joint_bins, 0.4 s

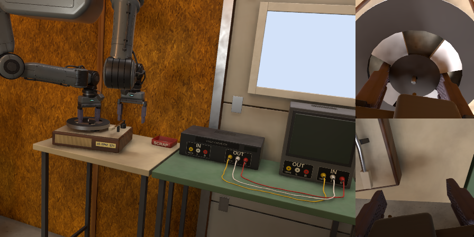R joints -31 5 -7 123 15 -93 -6, 252 -237 159, 0 0 -100, 0 -100 0, 94. L joints 1 -3 -44 85 28 -88 59, 348 -10 101, 0 0 -100, 69 -72 0, 72. Torso joints 668. Base. Camera -1079 -542 469, 98 7 -21, 10 -99 9

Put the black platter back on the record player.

128 128 128 128 128 128 128 254 127 127 130 124 127 132 127 157 128 128 128 128
